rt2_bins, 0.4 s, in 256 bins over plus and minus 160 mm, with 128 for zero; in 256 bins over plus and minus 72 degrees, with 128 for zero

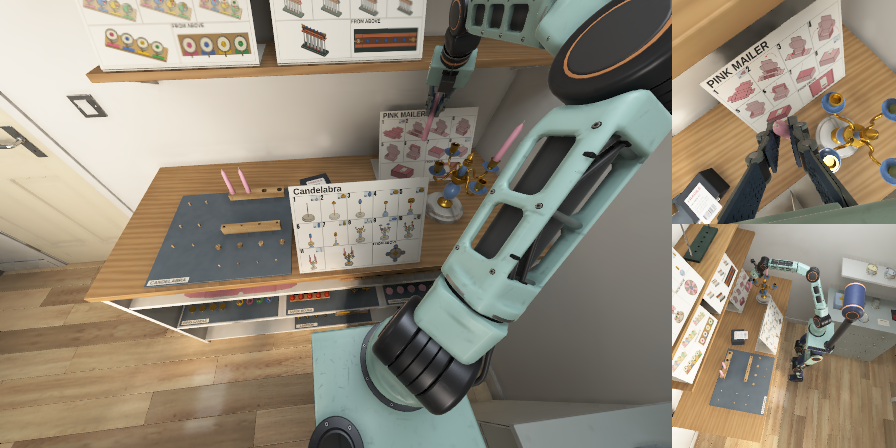R 659 -256 376, 43 -21 -88, -40 -92 2, 15. Base. Head -7 53. Camera -6 127 715, 60 -7 -80, -11 -99 0

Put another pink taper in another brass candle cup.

0 131 53 123 128 128 118 240 128 128 128 128 128
